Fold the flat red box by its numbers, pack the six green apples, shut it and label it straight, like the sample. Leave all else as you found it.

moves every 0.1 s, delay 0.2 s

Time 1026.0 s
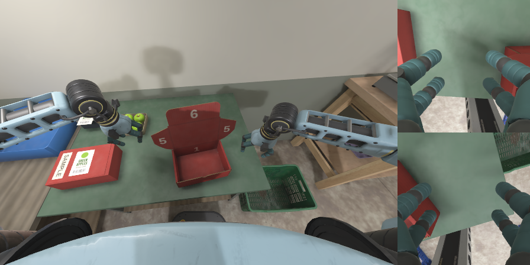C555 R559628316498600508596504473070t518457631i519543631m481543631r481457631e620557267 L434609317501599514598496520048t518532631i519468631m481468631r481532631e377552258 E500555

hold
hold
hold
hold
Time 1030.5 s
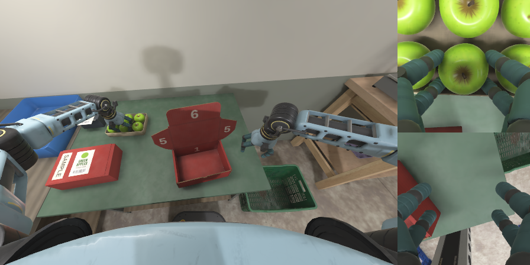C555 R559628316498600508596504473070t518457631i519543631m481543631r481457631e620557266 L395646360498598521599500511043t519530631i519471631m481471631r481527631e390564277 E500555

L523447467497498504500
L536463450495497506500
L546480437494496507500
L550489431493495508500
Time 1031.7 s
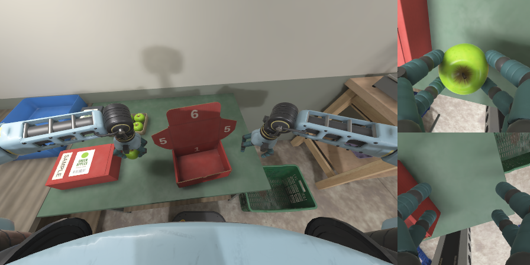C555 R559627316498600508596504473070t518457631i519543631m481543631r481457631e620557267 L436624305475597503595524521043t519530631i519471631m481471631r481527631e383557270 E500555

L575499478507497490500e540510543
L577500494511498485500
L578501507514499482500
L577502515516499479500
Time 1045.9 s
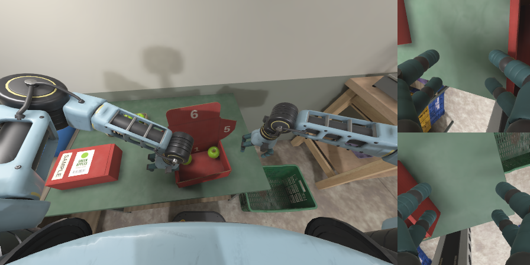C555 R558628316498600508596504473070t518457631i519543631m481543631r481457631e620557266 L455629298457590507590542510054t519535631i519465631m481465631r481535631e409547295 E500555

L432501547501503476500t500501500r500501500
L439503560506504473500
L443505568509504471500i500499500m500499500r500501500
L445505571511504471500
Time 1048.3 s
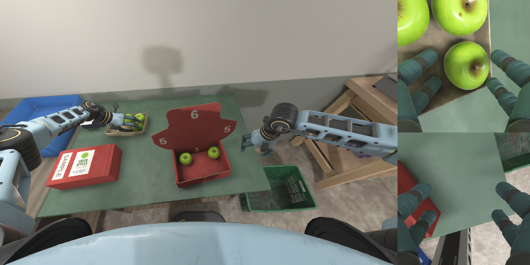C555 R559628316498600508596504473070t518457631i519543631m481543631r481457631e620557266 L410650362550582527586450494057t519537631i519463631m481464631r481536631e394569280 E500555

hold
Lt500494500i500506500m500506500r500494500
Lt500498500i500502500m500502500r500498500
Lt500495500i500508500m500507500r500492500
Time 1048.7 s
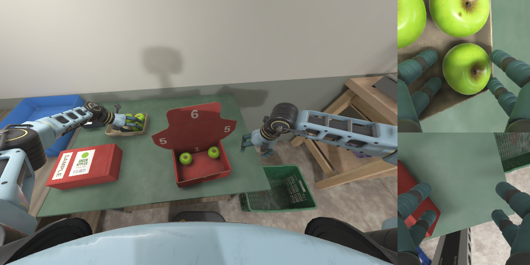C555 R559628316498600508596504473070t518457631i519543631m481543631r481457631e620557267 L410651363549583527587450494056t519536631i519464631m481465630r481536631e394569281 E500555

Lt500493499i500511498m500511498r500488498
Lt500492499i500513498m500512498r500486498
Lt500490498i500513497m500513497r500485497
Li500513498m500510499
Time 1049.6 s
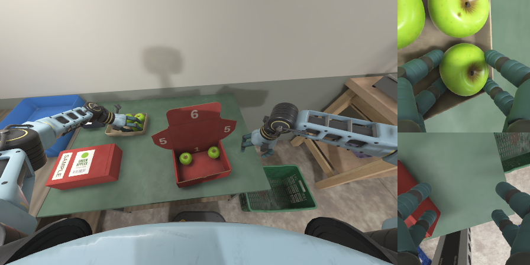C555 R559628316498600508596504473070t518457631i519543631m481543631r481457631e620557267 L410651363549583527587450494042t519529630i519471631m481474631r481530631e394569281 E500555

hold
L493485495
L486469491
L489449488
L498440484499499502500
L514445468496498507500
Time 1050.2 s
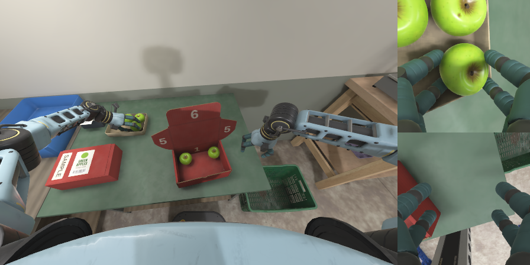C555 R559628316498600508596504473070t518457631i519543631m481543631r481457631e620557266 L407645361549583528587450494042t519529630i519471631m481474631r481529631e389563276 E500555

L528458451493497513500
L538474436491497517500
L542485429490496519500
L543491427490496520500
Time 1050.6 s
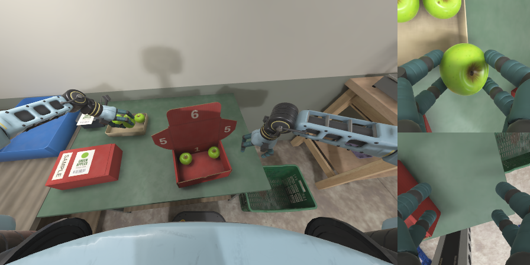C555 R559628316498600508596504473070t518457631i519543631m481543631r481457631e620557267 L412629350540588525591459499042t519529630i519471631m481474631r481529631e379552263 E500555

L543493426489496520500e495491486
L543493426489496520500e500491498
L543494426489495520500e504494510
L546495429490495520500e512495527
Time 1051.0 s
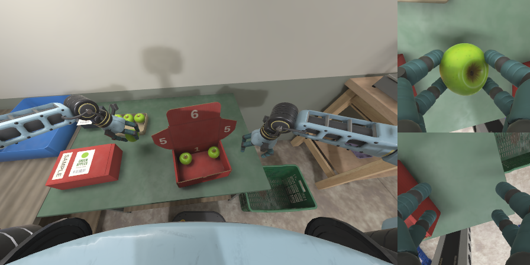C555 R559628316498600508596504473070t518457631i519543631m481543631r481457631e620557267 L426626326517597515598482507042t519529630i519471631m481474631r481529631e376549256 E500555

L551495434492495519500
L560497447497496516500
L568499463502496512500
L574501483507496506500
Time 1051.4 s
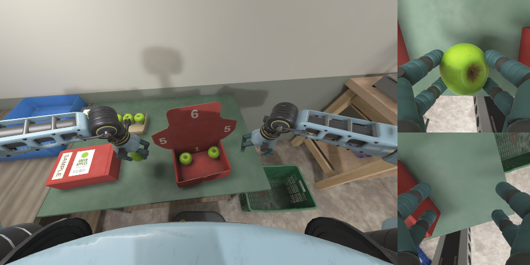C555 R559627316498600508596504473070t518457631i519543631m481543631r481457631e620557267 L442624303494600505599505514042t519529630i519471631m481474631r481529631e382546269 E500555

L577502498511497502500
L577502509514498498500
L577503516515499496500e575505542
L576504519516499495500
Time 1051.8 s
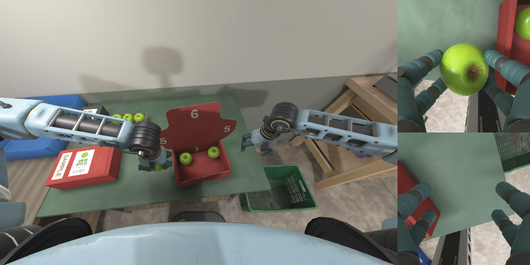C555 R558627316498600508596504473070t518457631i519543631m481543631r481457631e620557267 L465624298485598514597512519042t519529630i519471631m481474631r481529631e405545292 E500555

L574507521516499495500
L565518522515499495500
L551530523512499496500
L531542522508500497500
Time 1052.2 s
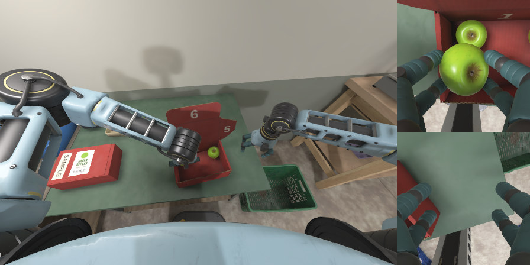C555 R558628316498600508596504473070t518457631i519543631m481543631r481457631e619557267 L490626306488594531597505522042t519529630i519471631m481474631r481529631e429549302 E500555

L514548520505500498500
L502544515t499493500m500511497
L498536511
L498526507
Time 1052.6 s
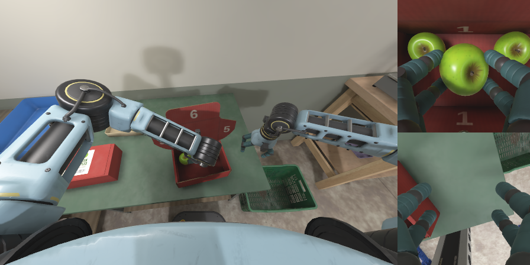C555 R558628316498600508596504473070t518457631i519543631m481543631r481457631e619557267 L500640314489592539597501524042t519529630i519471631m481474631r481529631e438558302 E500555

L498520505
hold
L499505501
hold
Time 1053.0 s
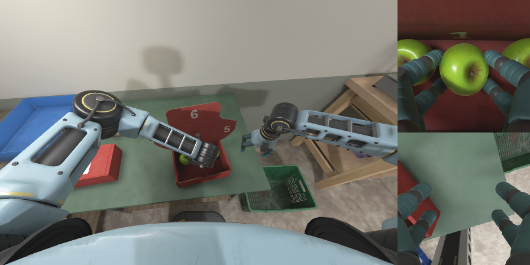C555 R558628316498600508596504473070t518457631i519543631m481543631r481457631e619557267 L500650317490591539597501523042t519529631i519471631m481474631r481529631e439562302 E500555

L499500499
hold
hold
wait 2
Lt500496499i500507498m500505498r500494499
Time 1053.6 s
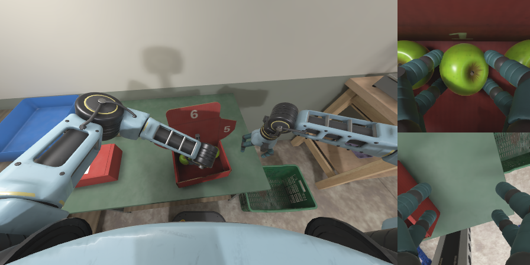C555 R558628316498600508596504473070t518457631i519543631m481543631r481457631e619557267 L500650317490591539597500523042t519529631i519471631m481474630r481530631e439562302 E500555

Lt500501500i500501500m500499500r500500501
Lt500502500i500498500m500498500r500502500
Lt500504500i500497500m500497500r500503500
Li500497500
Lt500502500
L500496498t500502500i500497500m500497500r500503500
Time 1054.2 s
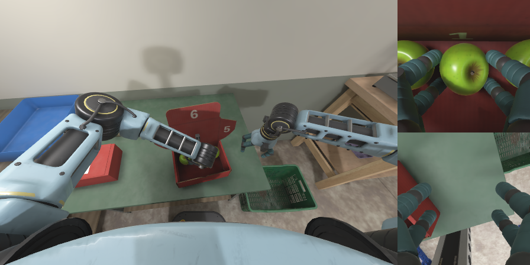C555 R558628316498600508596504473070t518457631i519543631m481543631r481457631e619557267 L500650317490591539597500523048t519533631i519469631m481472630r481532631e439562302 E500555

L500490496
L500476490
L501460482m500497500r500501500
L489453474497500504500m500497501r500499500e491472502
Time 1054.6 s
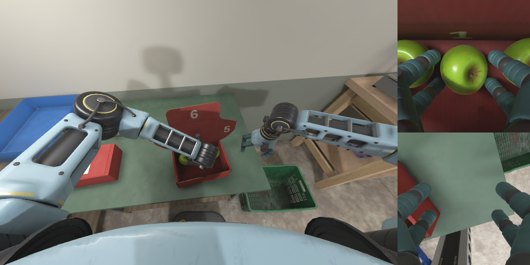C555 R558628316498600508596504473070t518457631i519543631m481543631r481457631e619557267 L500647316490591540597500523052t519534631i519466631m481469630r481535631e439561302 E500555

L469456469492500509500m500497501e482470501
L446467468488500515500r500499500
L431479470485499519500
L422487472483499522500
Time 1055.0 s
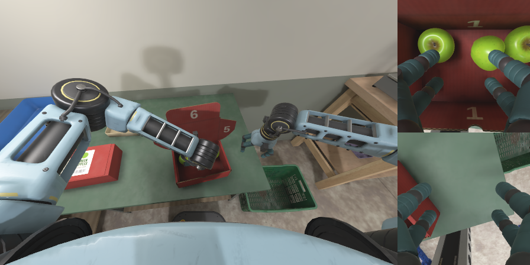C555 R558628316498600508596504473070t518457631i519543631m481543631r481457631e619557267 L492633307483593534597509523053t519535631i519466631m481466631r481534631e432551302 E500555

L419491473482499523500
L418493479483499522500
L417494489486500520500
L419495506490500515500
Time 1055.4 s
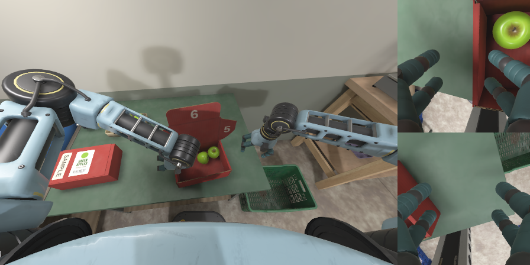C555 R558628316498600508596504473070t518457631i519543631m481543631r481457631e620557267 L466629297461591516591536519053t519535631i519466631m481466631r481534631e419547299 E500555

L424497526495501509500
L432500545500502502500e447495465
L441501559504503496500e453501464
L447502568508503493500t500499500e459509465
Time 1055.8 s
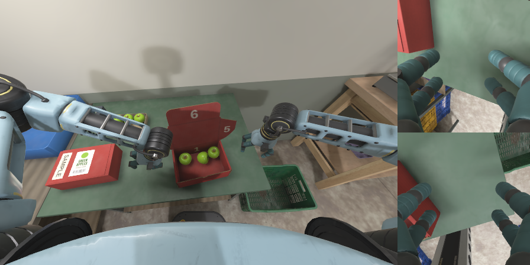C555 R558628316498600508596504473070t518457631i519543631m481543631r481457631e620557267 L440628304451587509587548514053t519535631i519466631m481466631r481534631e401543289 E500555

L451502571510503492500e468508470
L453502573511504491500e480507479
L453502574511504491500
L453502574511504491500
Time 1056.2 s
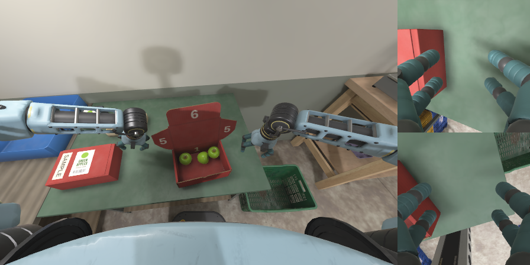C555 R559627316498600508596504473070t518457631i519543631m481543631r481457631e620557267 L424629328460590518591538515052t519534631i519466631m481466631r481534631e389545279 E500555

L453502574511504490500
L454504573511504490500
L455507571511504491500
L461512561510503493500
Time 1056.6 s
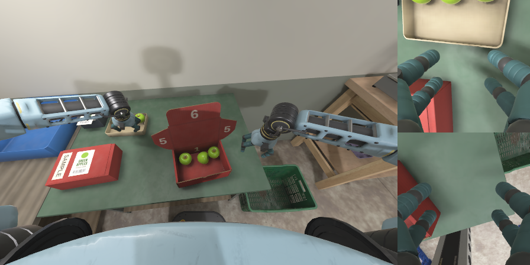C555 R559627316498600508596504473070t518457631i519543631m481543631r481457631e620557267 L409630353471591529596525515052t519534631i519466631m481466631r481534631e388548278 E500555

L472519545
L483519526505501498500
L492513512
hold
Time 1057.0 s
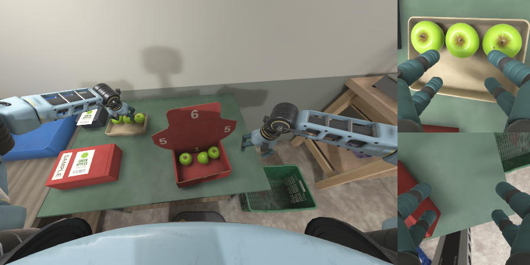C555 R559627316498600508596504473070t518457631i519543631m481543631r481457631e620557266 L399636370478591536597518514052t519534631i519466631m481466631r481534631e393553282 E500555

hold
hold
hold
L494513504501500492500
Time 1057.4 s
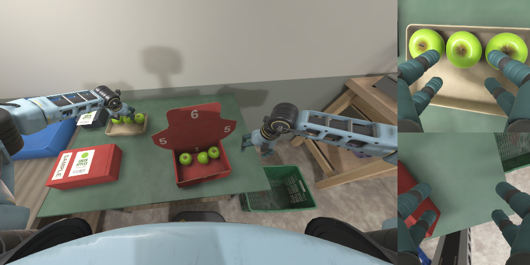C555 R559627316498600508596504473070t518457631i519543631m481543631r481457631e620557267 L398637372479590538597517514052t519534631i519466631m481466631r481534631e393554283 E500555

L489524509502500485500
L487529511502500485500
L490526510502500489500
L494521508502500494500
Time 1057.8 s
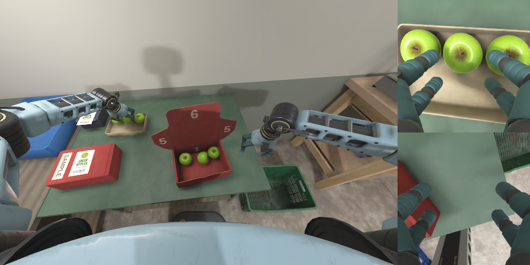C555 R559627316498600508596504473070t518457631i519543631m481543631r481457631e620557267 L395644374490592539599505514052t519534631i519466631m481466631r481534631e395559284 E500555

L498516506
L499509503
L500504501
Li500500501
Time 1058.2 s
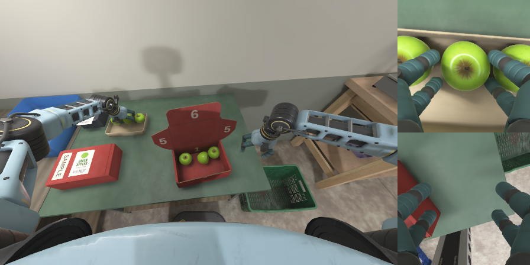C555 R559627316498600508596504473070t518457631i519543631m481543631r481457631e620557266 L394650377494591540599500514051t519534631i519466631m481466631r481534631e398565286 E500555

Lt500495500i500505500m500505500r500495500
hold
Lt500501500i500505500m500505500
Lt500502500i500501500m500505500r500501500
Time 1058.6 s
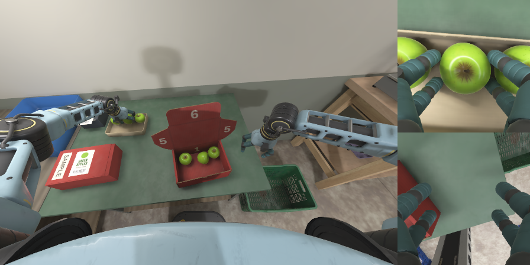C555 R559627316498600508596504473070t518457631i519543631m481543631r481457631e620557266 L394650377494591540599500514047t519531631i519468631m481468631r481532631e399565286 E500555

Lt500497499i500504499m500504499r500496499
Lt500492499i500509498m500509498r500490498
Lt500488498i500514497m500514497r500484497
Lt500490498i500514497
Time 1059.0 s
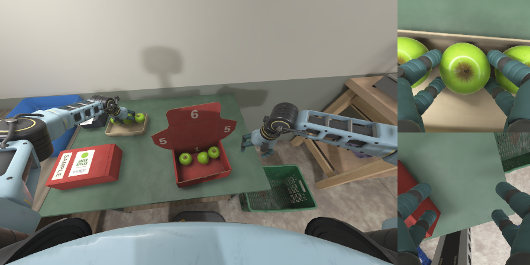C555 R559627316498600508596504473070t518457631i519543631m481543631r481457631e620557266 L394650377494591540599500514046t519531631i519470631m481471631r481531631e399565286 E500555

hold
Li500514497r500487497
Lm500514497
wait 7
L501482492
L503465486
L505446482499500500500e473463480
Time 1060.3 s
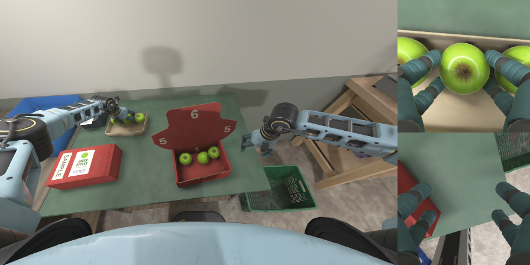C555 R559627316498600508596504473070t518457631i519543631m481543631r481457631e620557266 L394650377494591540599500514044t519530631i519470631m481471631r481530631e398564285 E500555

L508439479498500501500
L519447466495499502500
L531463450492498504500
L539479437490497505500
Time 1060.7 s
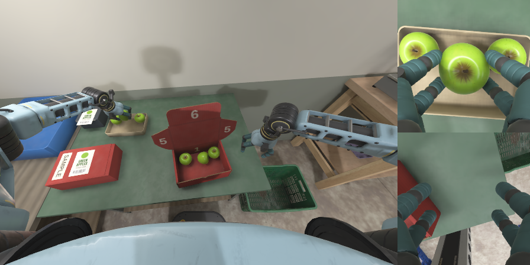C555 R559628316498600508596504473070t518457631i519543631m481543631r481457631e620557266 L396634371494592540599501515044t519530631i519470631m481471631r481530631e388552278 E500555

L543488430489496506500
L544493427488496506500
L544495427488496505500e495493491
L544496427488496505500e499493497
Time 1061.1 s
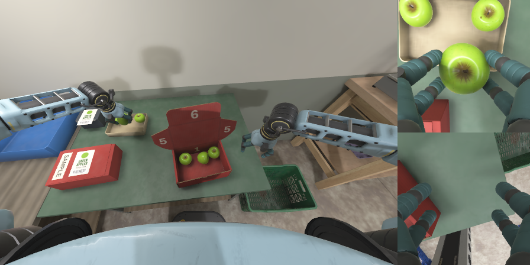C555 R559628316498600508596504473070t518457631i519543631m481543631r481457631e620557267 L409626351487595530598508518044t519530631i519470631m481471631r481530631e382548269 E500555

L544496427488496505500
L544496426488497506500
L545496426488497506500
L547496428488497505500
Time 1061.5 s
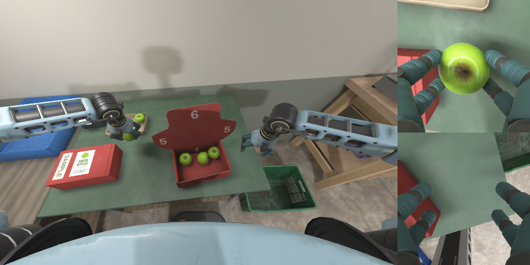C555 R559628316498600508596504473070t518457631i519543631m481543631r481457631e620557267 L423625326480597517596516521044t519530631i519470631m481471631r481530631e382546268 E500555

L550497432489497503500e521495529
L557498442492497498500
L565498454495497494500
L571499470499498489500
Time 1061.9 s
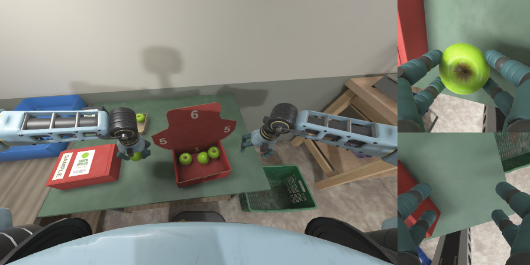C555 R559628316498600508596504473070t518457631i519543631m481543631r481457631e620557267 L440624303475597505595524521044t519530631i519470631m481471631r481530631e387545277 E500555

L575500484502499484500
L576502496505499480500e536506529
L577502504506499478500
L576502509507499477500
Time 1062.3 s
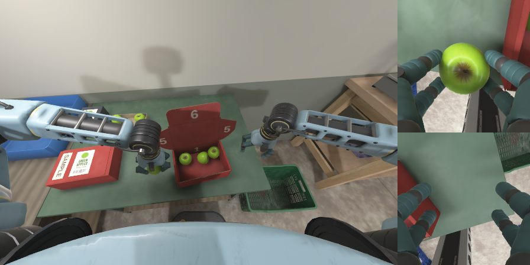C555 R558628316498600508596504473070t518457631i519543631m481543631r481457631e620557267 L464624294487599504597512523044t519530631i519470631m481471631r481530631e400547289 E500555

L577502510508500477500
L577502511509500476500
L576504511509500477500
L569513511508500478500
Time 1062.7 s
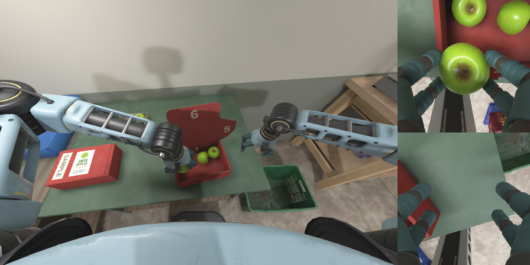C555 R558628316498600508596504473070t518457631i519543631m481543631r481457631e620557267 L490625298511599513596486524044t519530631i519470631m481471631r481530631e412551296 E500555

L560525511507500481500e532530508
L542539510505500487500
L525548508503500492500
L512546505
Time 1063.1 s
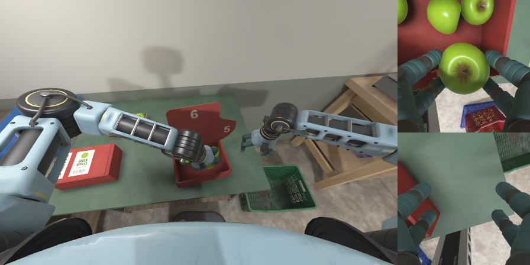C555 R558628316498600508596504473070t518457631i519543631m481543631r481457631e619557267 L513631303533592521590462522044t519530631i519470631m481471631r481530631e423560300 E500555

L504539503
L502529502
L500522501
L500512501
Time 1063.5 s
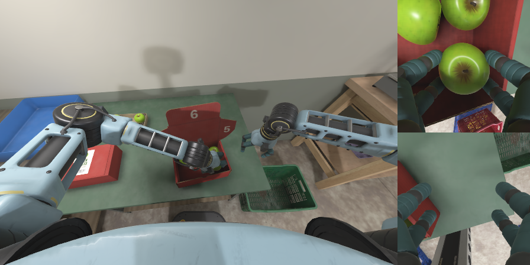C555 R558628316498600508596504473070t518457631i519543631m481543631r481457631e619557267 L518645305537590523588458521044t519530631i519470631m481471631r481530631e426569299 E500555

hold
L499501499
hold
hold
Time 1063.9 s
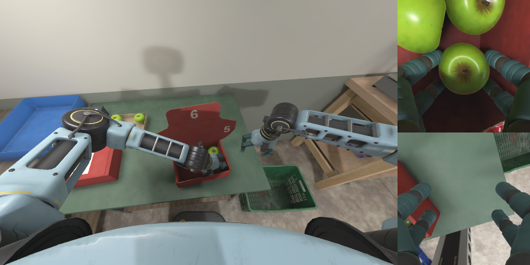C555 R558628316498600508596504473070t518457631i519543631m481543631r481457631e619557267 L518650305537590523588458521044t519530631i519470631m481471631r481530631e427571298 E500555

hold
hold
L498500500
hold
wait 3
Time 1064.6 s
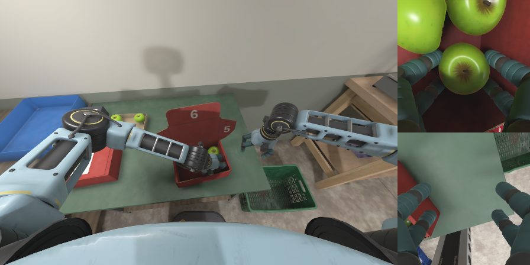C555 R558628316498600508596504473070t518457631i519543631m481543631r481457631e619557267 L518650306537590523588458521044t519530631i519470631m481471631r481530631e427572298 E500555

hold
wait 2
Lt500496500i500507499m500507499r500494499
Lt500501500i500501500m500501500r500501500
Lt500502500i500498500m500498500r500502500
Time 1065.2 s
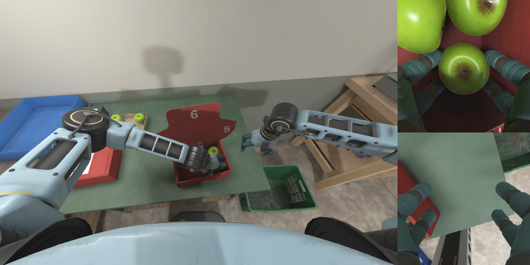C555 R558628316498600508596504473070t518457631i519543631m481543631r481457631e619557267 L518650306537590523588458521044t519530631i519470631m481471631r481530631e427572298 E500555

Lt500502500i500498500m500498500r500502500
hold
hold
Lt500503500i500497500m500497500r500503500
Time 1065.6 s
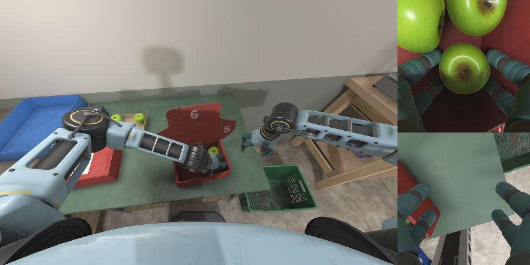C555 R558628316498600508596504473070t518457631i519543631m481543631r481457631e619557267 L518650306537590523588458521049t519532631i519468631m481469631r481532631e427572298 E500555

hold
Lt500502500m500496500
hold
hold
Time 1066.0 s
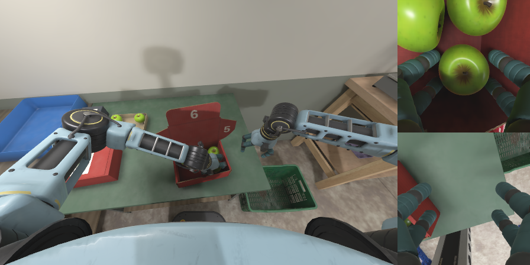C555 R558628316498600508596504473070t518457631i519543631m481543631r481457631e619557267 L518650306537590523588458521053t519535631i519466631m481466631r481534631e427572298 E500555

hold
L499490498
L497473496e495482504
L489457492500500503500
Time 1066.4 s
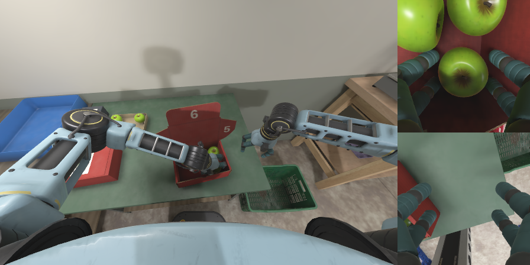C555 R558628316498600508596504473070t518457631i519543631m481543631r481457631e619557267 L518649305537590523588458521054t519535631i519465631m481465631r481535631e426571298 E500555

L475448489498500508500
L456454486495500515500
L438469485493500523500
L426483484491499528500
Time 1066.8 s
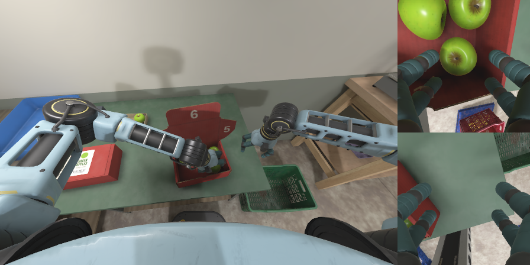C555 R558628316498600508596504473070t518457631i519543631m481543631r481457631e619557267 L511634303531593521591465522054t519535631i519465631m481465631r481535631e421560299 E500555

Re500500501 L420491484490499531500e480472494
L418493484490499532500e481476492
L418494484490500532500e484478492
Re499501501 L418494487490500532500e483484491
